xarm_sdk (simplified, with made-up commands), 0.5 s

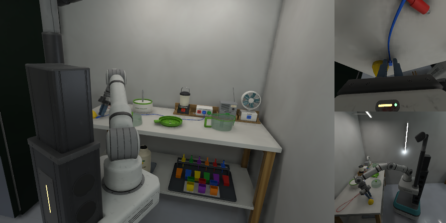R 395 574 25, -47 2 -88, -4 -100 0, 16. Base. Camera -384 -485 452, 79 53 -30, 57 -82 6
arm.set_servo_cartesian([395.0, 573.8, 24.6, -180.0, 28.0, -2.1])
arm.set_gripper_position(122)
base.move(0.0, 0.0, 0.0)

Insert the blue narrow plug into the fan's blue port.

arm.set_servo_cartesian([392.8, 573.7, 16.0, -179.7, 28.0, -1.9])
base.move(0.1, 0.0, 0.0)
